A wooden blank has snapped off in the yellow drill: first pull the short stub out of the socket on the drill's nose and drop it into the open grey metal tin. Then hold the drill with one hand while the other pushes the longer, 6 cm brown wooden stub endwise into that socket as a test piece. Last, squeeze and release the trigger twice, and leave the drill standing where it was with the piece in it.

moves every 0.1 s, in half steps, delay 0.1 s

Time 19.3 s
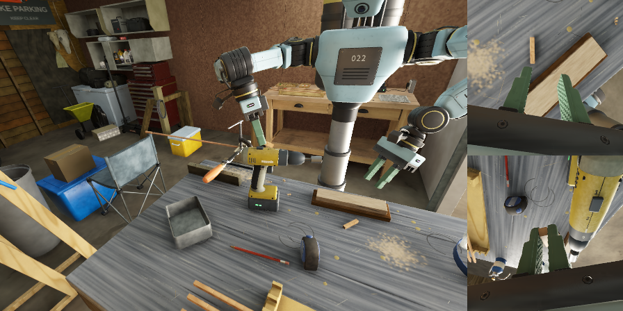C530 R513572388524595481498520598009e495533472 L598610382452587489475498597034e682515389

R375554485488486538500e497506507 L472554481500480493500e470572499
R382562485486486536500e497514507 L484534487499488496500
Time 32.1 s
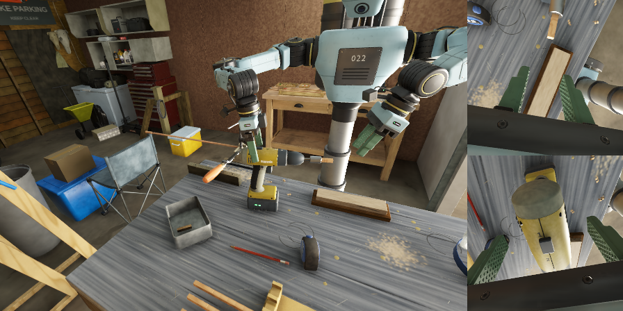C530 R515585405517599495522501598100e492537481 L587580388457590510523500597040e679509390

R503450518489478520500e489476522 L540470491
R507466524484468526500 L521486495
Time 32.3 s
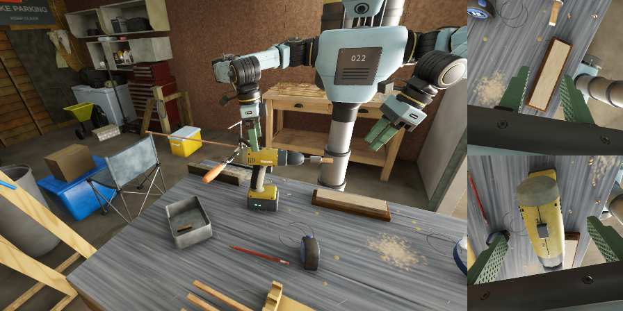C530 R515578407511599493516505599100e491534482 L593575387457590510523500597040e687507391

R511478526480462531500
R509490523480460534500
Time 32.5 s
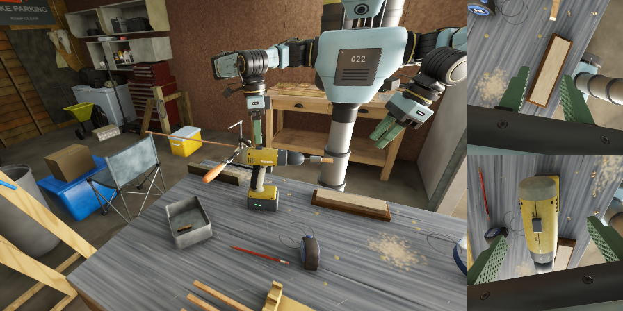C530 R516575410502599487501513599100e489532485 L595574386457590510523500597040e690507392

R509500520480460534500
R509506516480460534500
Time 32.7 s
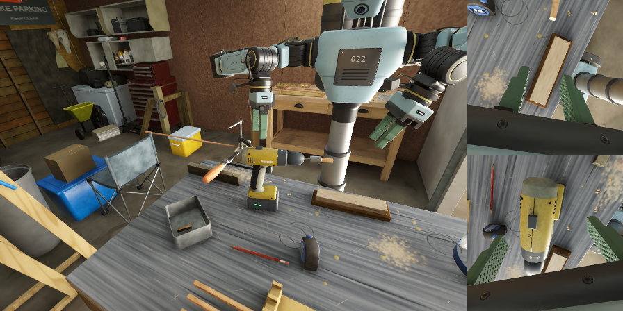C530 R517574412491597479484520597100e488531489 L594574386457590510523500597040e690507392

R508512514480462534500
R508516514480460534500
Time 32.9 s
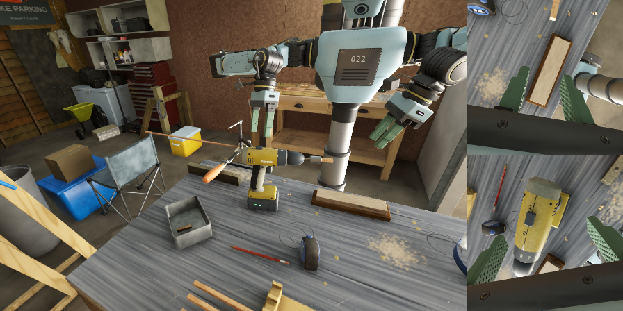C530 R518575414483594469468524592100e487531492 L594574386457590510523500597040e690507392

R508518514479460532500
R508520511479460532500
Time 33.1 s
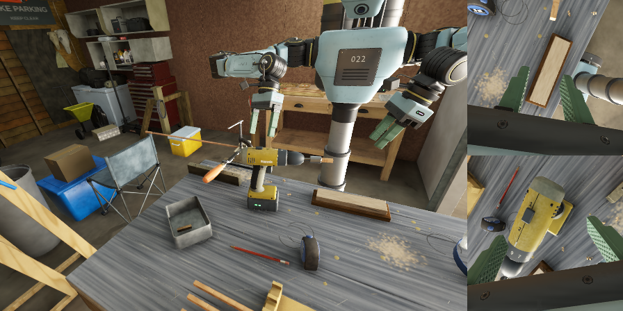C530 R518577415477588459451525583100e487532496 L594574386457590510523500597040e690507392

R509522509480460534488
R509526509480460534500
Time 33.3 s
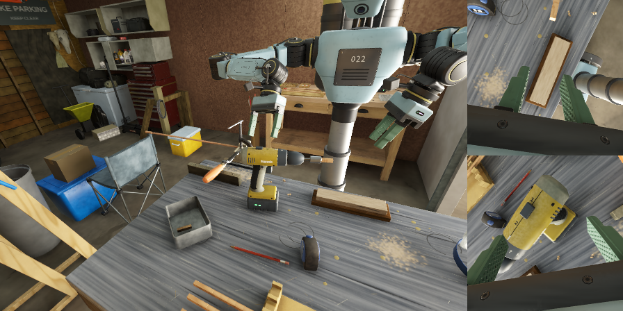C530 R519579416473581449436525573099e486534501 L594574386457590510523500597040e690507392

R507530507480460534500
R507538503478460535500
